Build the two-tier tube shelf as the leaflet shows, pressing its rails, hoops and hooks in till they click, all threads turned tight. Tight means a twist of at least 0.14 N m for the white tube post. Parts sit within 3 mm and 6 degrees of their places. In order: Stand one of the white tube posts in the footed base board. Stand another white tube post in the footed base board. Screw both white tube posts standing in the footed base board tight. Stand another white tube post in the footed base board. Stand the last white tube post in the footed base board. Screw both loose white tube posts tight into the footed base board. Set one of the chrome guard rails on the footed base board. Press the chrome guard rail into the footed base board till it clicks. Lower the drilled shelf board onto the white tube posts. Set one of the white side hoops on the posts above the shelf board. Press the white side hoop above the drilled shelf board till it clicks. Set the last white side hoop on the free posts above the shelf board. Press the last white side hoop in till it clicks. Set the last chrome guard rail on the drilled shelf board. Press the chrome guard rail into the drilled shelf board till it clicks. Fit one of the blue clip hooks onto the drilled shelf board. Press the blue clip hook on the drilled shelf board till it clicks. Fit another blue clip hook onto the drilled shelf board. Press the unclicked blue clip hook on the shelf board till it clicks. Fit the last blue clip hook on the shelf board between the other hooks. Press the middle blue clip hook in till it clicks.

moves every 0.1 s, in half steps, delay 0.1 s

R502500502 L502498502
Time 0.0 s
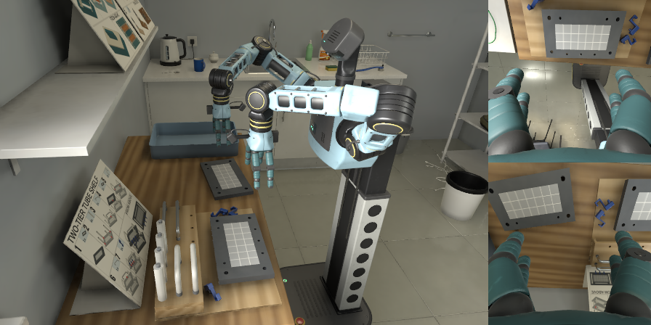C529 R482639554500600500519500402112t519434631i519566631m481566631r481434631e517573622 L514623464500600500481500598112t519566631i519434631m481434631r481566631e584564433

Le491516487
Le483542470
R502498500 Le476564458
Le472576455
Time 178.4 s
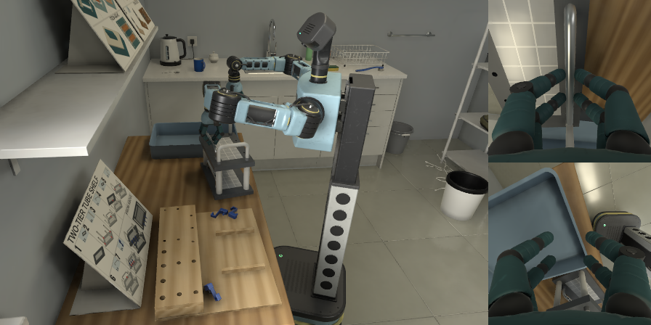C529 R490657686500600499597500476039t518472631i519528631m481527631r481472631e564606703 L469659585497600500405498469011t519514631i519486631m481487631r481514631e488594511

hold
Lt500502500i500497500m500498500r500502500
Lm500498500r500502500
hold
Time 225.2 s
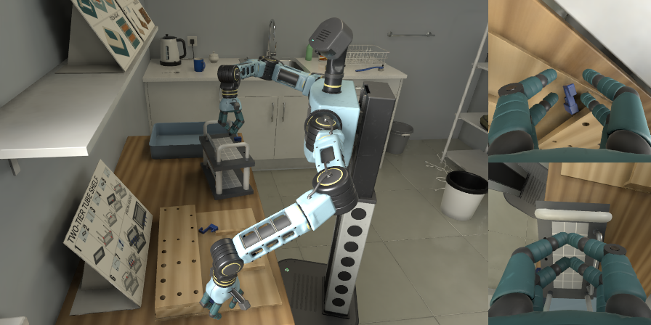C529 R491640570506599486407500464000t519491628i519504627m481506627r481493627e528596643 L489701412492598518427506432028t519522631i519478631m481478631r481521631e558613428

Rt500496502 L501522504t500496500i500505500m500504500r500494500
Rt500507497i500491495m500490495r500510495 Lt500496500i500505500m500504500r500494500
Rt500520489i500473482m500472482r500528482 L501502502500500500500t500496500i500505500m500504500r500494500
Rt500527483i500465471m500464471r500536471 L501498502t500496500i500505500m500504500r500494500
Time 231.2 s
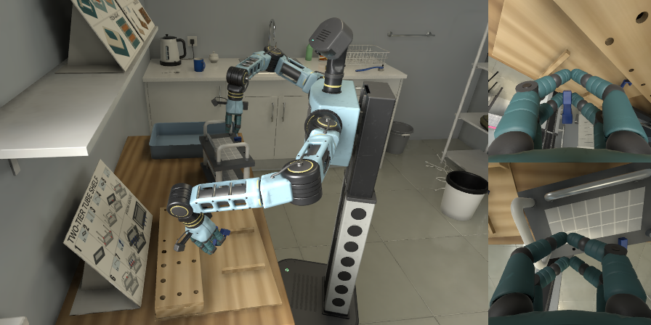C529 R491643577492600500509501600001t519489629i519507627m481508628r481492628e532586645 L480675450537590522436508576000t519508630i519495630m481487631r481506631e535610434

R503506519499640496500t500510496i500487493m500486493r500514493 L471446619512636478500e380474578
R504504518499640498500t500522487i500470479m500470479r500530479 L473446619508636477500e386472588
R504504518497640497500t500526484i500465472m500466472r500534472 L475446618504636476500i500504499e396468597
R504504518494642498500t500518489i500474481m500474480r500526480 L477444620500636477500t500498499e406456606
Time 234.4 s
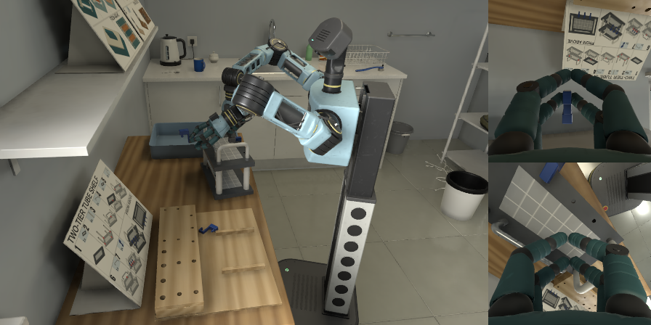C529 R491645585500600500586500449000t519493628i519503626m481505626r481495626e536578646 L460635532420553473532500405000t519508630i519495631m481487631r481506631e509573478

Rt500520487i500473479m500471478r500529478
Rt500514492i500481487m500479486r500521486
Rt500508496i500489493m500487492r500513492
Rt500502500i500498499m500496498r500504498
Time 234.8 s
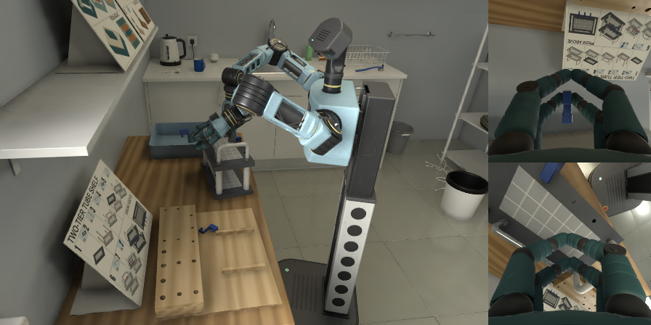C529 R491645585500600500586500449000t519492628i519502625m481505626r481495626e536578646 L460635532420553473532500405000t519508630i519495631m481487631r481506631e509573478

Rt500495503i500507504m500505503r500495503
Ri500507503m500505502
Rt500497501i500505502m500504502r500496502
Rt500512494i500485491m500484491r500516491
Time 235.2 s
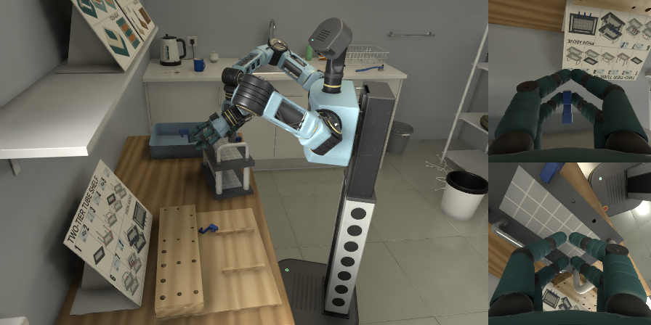C529 R491645585500600500586500449005t519488630i519508628m481509629r481490629e536578646 L460635532420553473532500405000t519508630i519495631m481487631r481506631e509573478

Rt500523486i500469478m500469478r500531478
Rt500525483i500467472m500466472r500534472
Rt500517490i500476483m500475482r500525482
Rt500510494i500484490m500483489r500517489
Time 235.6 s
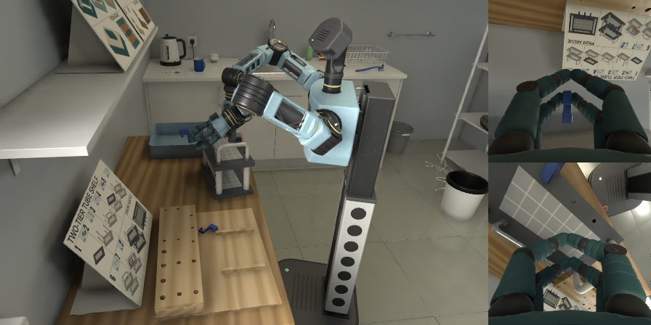C529 R491645585500600500586500449000t519493627i519503625m481504626r481495627e536578646 L460635532420553473532500405000t519508630i519495631m481487631r481506631e509573478

Rt500504498i500493496m500492495r500509495
Rt500498501i500502501m500501500r500499500
Rt500495502i500507503m500506502r500494502
Rt500496502m500505502
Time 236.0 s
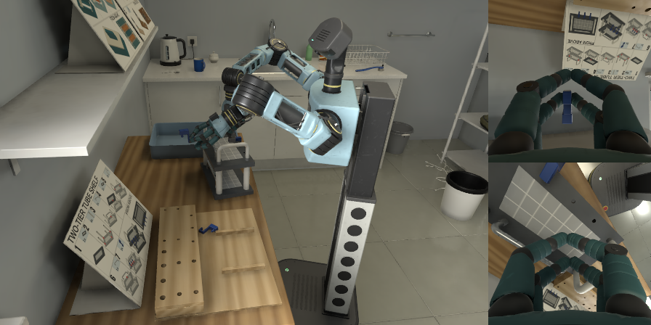C529 R491645585500600500586500449000t519491628i519504626m481507627r481493627e536578646 L460635532420553473532500405000t519508630i519495631m481487631r481506631e509573478

Rt500500501i500501502m500502501r500498501
Rt500514494i500482490m500482490r500518490
Rt500525486i500467477m500467477r500533477
Rt500524484i500468473m500468474r500532474
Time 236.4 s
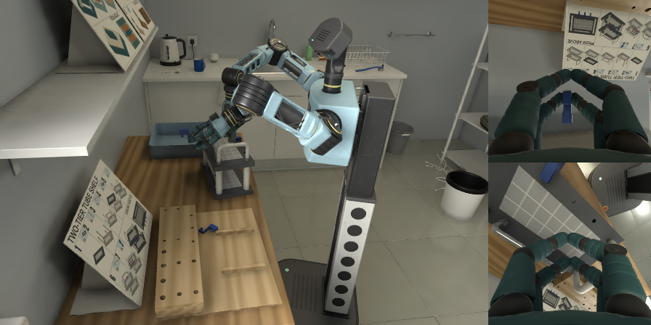C529 R491645585500600500586500449000t519493628i519503626m481505626r481495626e536578646 L460635532420553473532500405000t519508630i519495631m481487631r481506631e509573478

Rt500517490i500476483m500476483r500524483
Rt500511494i500485490m500484490r500516490
Rt500504498i500493496m500493496r500507496 B498497500
Rt500498501i500503501m500502501r500498501 B492490500
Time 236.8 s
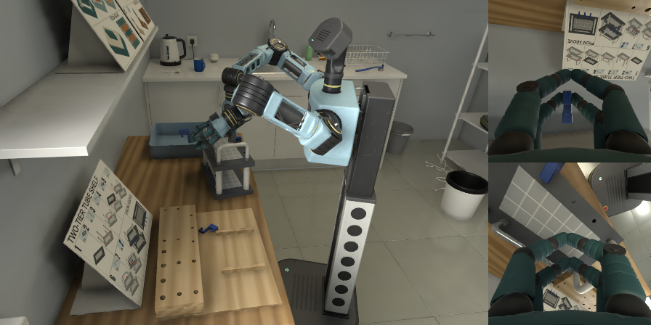C529 R491646585500600500586500449000t519492628i519503626m481505626r481494626e536578646 L460635532420553473532500405000t519508630i519495631m481487631r481506631e509573479

Rt500495502i500506503m500506503r500494503 B485480500
L509496504500500500500 B477470500
Rt500506497i500493496m500492496r500508496 B471461501
Rt500519489i500475483m500474483r500526483 B466455501
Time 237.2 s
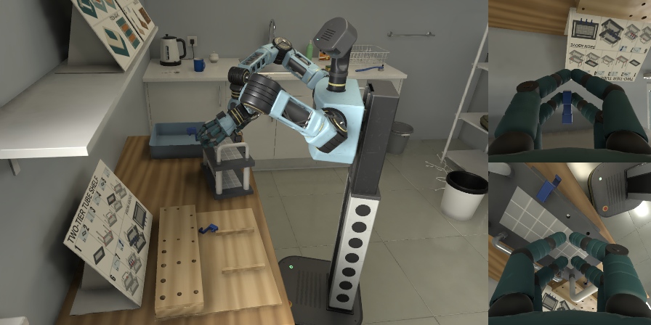C529 R501646593500600500586500449000t519490629i519506628m481508628r481491628e547578655 L470636540420553473532501405000t519508630i519495631m481487631r481506631e520572488

Rt500527483i500465471m500464471r500536471 B462450501
Rt500520488i500472479m500472479r500529479 L500500500 B459446500
Rt500514493i500480487m500480487r500521487 B458444501
Rt500508497i500489494m500488493r500513493 Li500503498 B458445501
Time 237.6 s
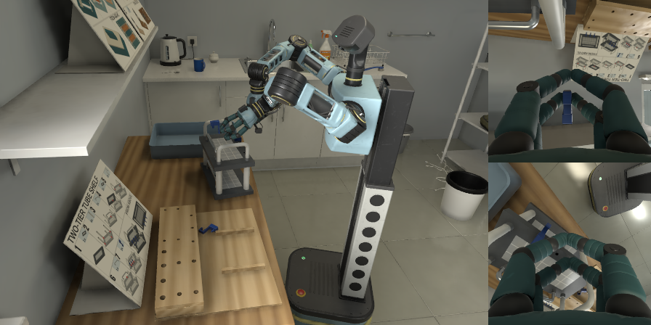C529 R521645611500600500586500450000t519493628i519502626m481504626r481495626e566578673 L491636558420553473533501405000t519508630i519495631m481487631r481506631e540573505

Rt500501500i500498499m500497499r500504499 B460448501
Rt500496503i500506503m500505503r500495503 B463451500
Rt500496502m500505502r500495502 B468457500
Rt500498501i500503501m500502501r500498501 Li500503499 B473464500
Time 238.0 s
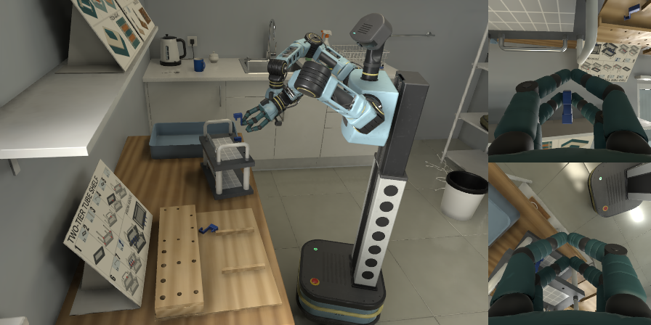C529 R541645629499600500586500450001t519489630i519507628m481508628r481491629e585578690 L510635576420553472533500406000t519508630i519495630m481487631r481506631e559573522

Rt500512493i500483490m500483490r500517490 B479473500
Rt500524485i500468476m500468476r500532476 B486482500
R500500494t500524483i500468473m500467472r500533472 B494492500
Rt500518489i500475481m500474480r500526480
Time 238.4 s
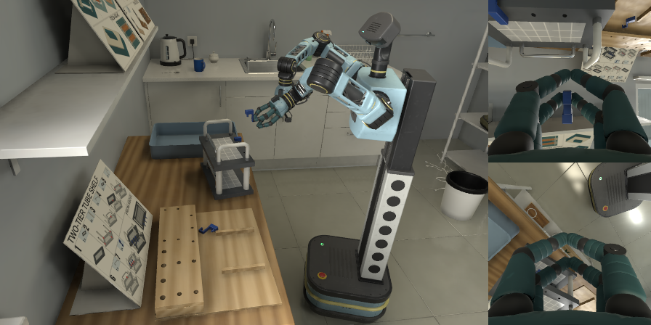C529 R549645636499600500586500450000t519493628i519502625m481504626r481495626e593578696 L518635583420553472533500406000t519508630i519495630m481487631r481506631e567573529

Rt500512494i500483489m500482488r500518488
Rt500506497i500491495m500490494r500510494
Rt500499501i500501500m500499500r500501500
Rt500495502i500507503m500506503r500494503
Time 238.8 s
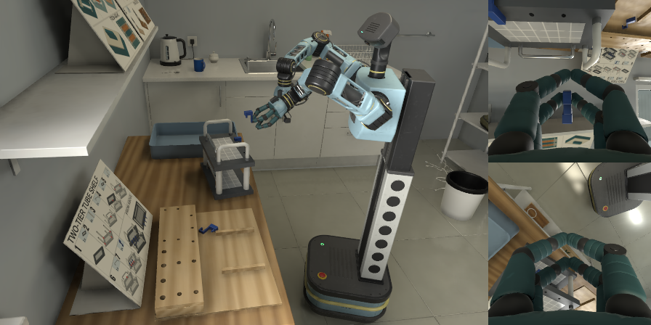C529 R548646635500600500586500450000t519492628i519503626m481506627r481494627e593578696 L517636582420553473533500406000t519508630i519495630m481487631r481506631e567573529

hold
Rt500500499i500499500m500499499r500502499
Rt500515492i500480488m500480487r500521487
Rt500525484i500467474m500466473r500534473
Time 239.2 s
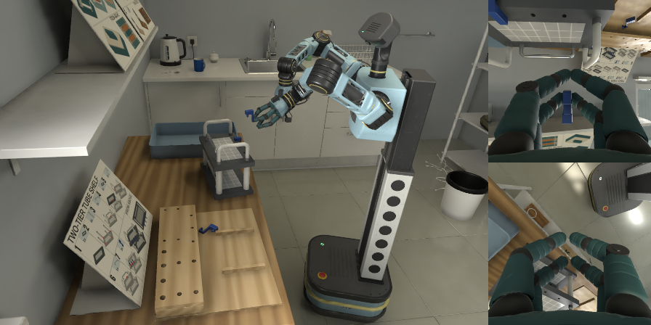C529 R548646635500600500586500450000t519492628i519504626m481506627r481494627e593578697 L517635582420553472533500406000t519508630i519495630m481487631r481506631e567573529

Rt500521487i500471476m500470476r500530476
Rt500515492i500479485m500478485r500522485 Li500504498
Rt500508496i500488492m500486492r500514492
Rt500502500i500496498m500495498r500505498
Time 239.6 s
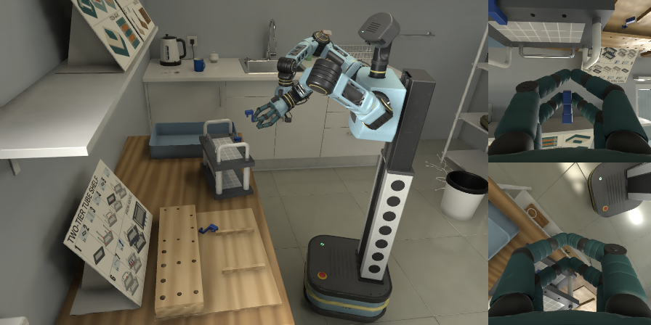C529 R548646635500600500586500450000t519493627i519502625m481505626r481495626e593578697 L517635582420553472533500406000t519508630i519495630m481487631r481506631e567573529

Rt500496502i500505502m500504502r500496502 Li500504499
Rt500495503i500507504m500506503r500494503
Ri500506503
Rt500509496i500488493m500486493r500514493
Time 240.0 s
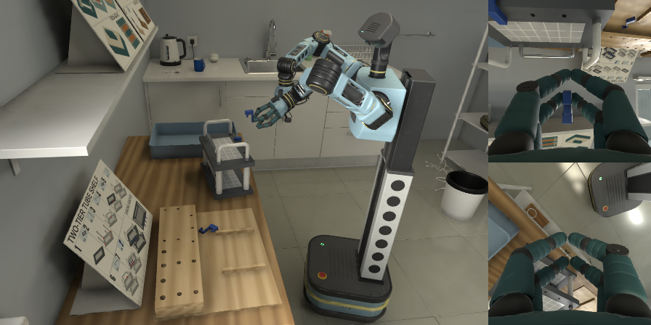C529 R548646635500600500586500450004t519488630i519508628m481510629r481490629e593578697 L517635582420553472533500406000t519508630i519495631m481487631r481506631e567573529

Rt500522487i500470479m500470479r500530479
Rt500526482i500465471m500465471r500535471
Rt500518489i500475482m500474481r500527481
Rt500512494i500484489m500482488r500519488
